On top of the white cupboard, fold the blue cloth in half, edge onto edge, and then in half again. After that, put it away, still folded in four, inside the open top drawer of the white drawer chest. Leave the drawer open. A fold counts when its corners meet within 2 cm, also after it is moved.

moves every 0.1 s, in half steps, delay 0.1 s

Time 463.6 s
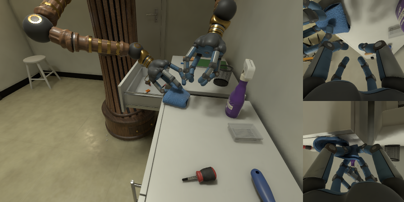C536 R534593406575550456566439544036t500475678i526500678m500531679r474500678e382529421 L546568381462578451590544502050t500535679i535500679m500465679r465500679e591491517

R509500530 L502486501
R496496530i501500501 L500490503
R476492530500500497500
R453490524498498496500
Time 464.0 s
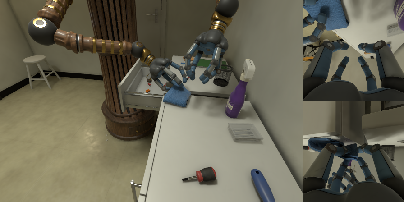C536 R535593413575550456566439544036t500475678i526500678m500531679r474500678e384532423 L546566381462578451589545502050t500535679i535500679m500465679r465500679e592490517

R435492518497496495500e433496514
R423496513498494496500e421488517 L491500508500496500500
R422498512498492496500t500497501i501500500m500498500r498500501e417486521 L483506515497492500500
R421500507498492496500t500495501i503500500m500499500r496500501 L475510521496488502500
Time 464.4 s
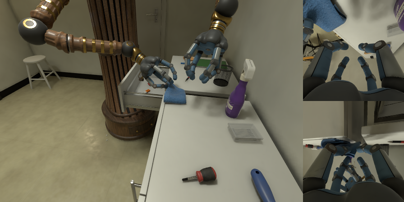C536 R522592417577547457563438546036t500475678i527500679m500531679r474500678e369532427 L546566382463578450589545503050t500535679i535500679m500465679r465500679e592489518

R422504499498492496500 L471512528496484502500
R428508484498492496500 L471514531494482501500e511476511
R435514466497490495500 L468514531493482502500e510474510
R440518453497490495500 L467514532495482503500e507484508
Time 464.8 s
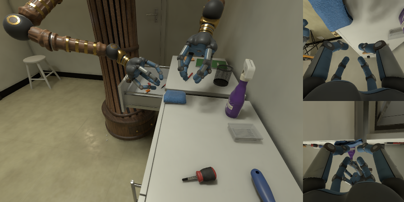C536 R505592417581544461558437551040t500470679i529500679m500530679r470500679e350529434 L540569387468576444588546512050t500535679i535500679m500465679r465500679e595485522

R444522451498492496500 L468514531498482503500e503500505
R452520457498492496500 L471514528498484503500e504520511
R460514463498494496500 L473512527496486502500e503538512
R468510470500496497500 L479510524496488502500e503540515
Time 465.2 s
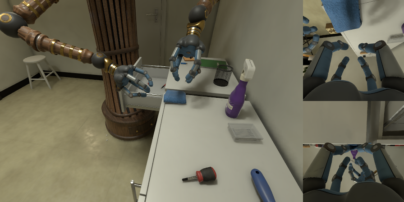C536 R493597406585539466552436556040t500470679i530500679m500530679r470500679e338528443 L533572393475574437585548522050t500535679i535500679m500465679r465500679e597485524

R476508479500496497500 L485506516496490502500
R487504487 L491502508
hold
hold
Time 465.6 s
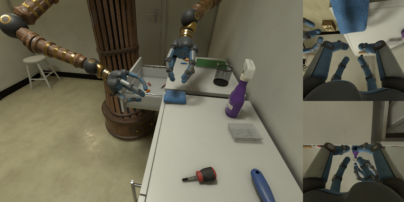C536 R487599401587538468549435558040t500470679i530500679m500530679r470500679e334530448 L530574396478572434583550527050t500535679i535500679m500465679r465500679e598492527

hold
R500498503
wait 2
R500498503
L502498504
hold
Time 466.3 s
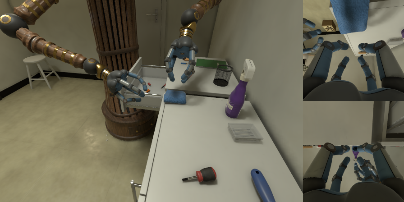C536 R487599401587538468549435558040t500470679i530500679m500530679r470500679e334530448 L530574396478572434583549527050t500535679i535500679m500465679r465500679e598492527

hold
R502500504500498500500t500499500i501500500m500501500 L497514498504494501500
R505502507498498499500t500494500i506500500m500506500r494500500 L495530491508488499500
R506504505t500488500i512500500m500512500r488500500 L491538485511484496500
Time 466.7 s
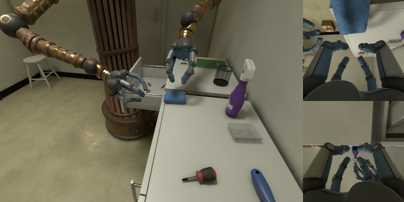C536 R488599401587538469549435558042t500470679i530500679m500530679r470500679e334530448 L529576395480573435582549530050t500535679i535500679m500465679r465500679e597493526

R506504505500498497500i511500500r489500500 L494542485512482497500
R503502505 L496546489510486497500e472522468
R503502505498498499500 L498546496e477524477
R505502507498498499500 L499544502501498498500e485528490
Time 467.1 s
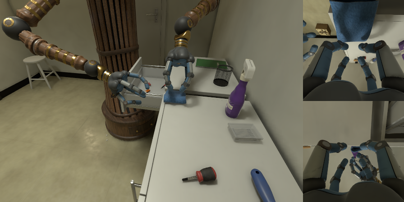C536 R489600402588536470547434559064t500458679i542500679m500541679r459500679e334533450 L528587392488579439579544543050t500535679i535500679m500465679r465500679e591498519

R507502508 L499540504e487530494
R505504507498498499500 L500532503e490522497
R505504504 L500522503e492514497
L500512503
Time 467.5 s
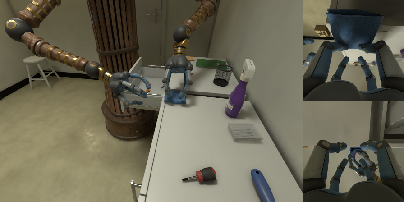C536 R490602403589535471545434560064t500458679i542500679m500542679r458500679e335535451 L528595392489579440579544543049t500534679i534500678m500465679r465500679e588503518

hold
Lt500503501
hold
R500498503 Lt500504501i502502501
L500502503t500504502
L499502502t500505502i503502502
L491502493
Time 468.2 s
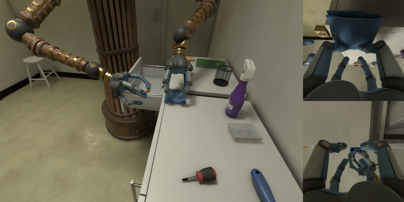C536 R490602403589535471545434560064t500458679i542500679m500542679r458500679e336536451 L528595392489579440579544543048t500533678i534499678m500465679r465500679e588504518

L482500484499498502500
L476502479t500504502
L475502477500498500500i503501501
L476502476
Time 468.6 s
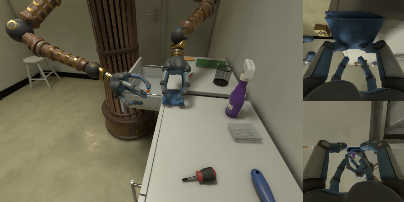C536 R490602403589535471545434560064t500458679i542500679m500542679r458500679e336536451 L525595388490579440578544544050t500535679i534501679m500465679r465500679e585505515

L476502476499498502500i504501501
L476502479i504500501
L476502479499498502500
L476500479
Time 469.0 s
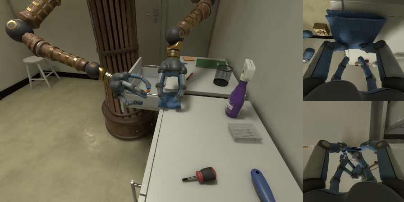C536 R490602403589535471545434560064t500458679i542500679m500542679r458500679e335536451 L520595383490579440578544545051t500535679i535501679m500465679r465500679e580506509

L481502482498498499500
L487502490i503499501
hold
hold
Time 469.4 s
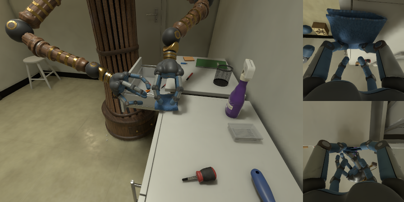C536 R490602403589535471545434560064t500458679i542500679m500542679r458500679e335536451 L517595379492579440578543546051t500535679i535501679m500465679r465500679e576506506

hold
L499502502499494502500
L499504502499490502500i502499501
L499504502499488502500t500503501
L499504502499488502500
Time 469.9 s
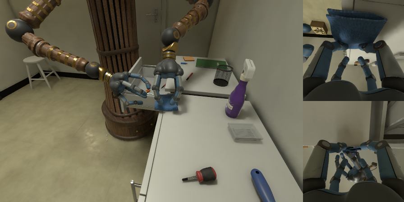C536 R490602403589535471545434560064t500458679i542500679m500542679r458500679e335536451 L517595379494579439576543549050t500535679i535500679m500465679r465500679e576508506

L499504504500488500500
L498502503500492500500
hold
L499502504499498502500
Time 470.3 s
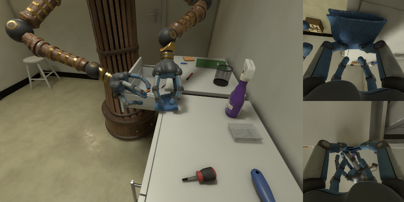C536 R490602403589535471545434560064t500458679i542500679m500542679r458500679e336536451 L517595379499579439572543554049t500534679i535500679m500465679r465500679e574510505

Li502500501
hold
L499502502
L499500502t500504501
L500494503t500505501
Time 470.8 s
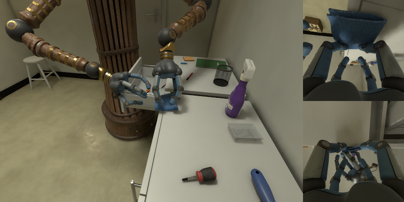C536 R490602403589535471545434560064t500458679i542500679m500542679r458500679e336536451 L517595379499579438571544555050t500534679i535500679m500465679r465500679e574510505

L500488503
L503482502e502484494
L503470502i501501500
R500498503500498500500 L503458502500502500500t500501501i499500500
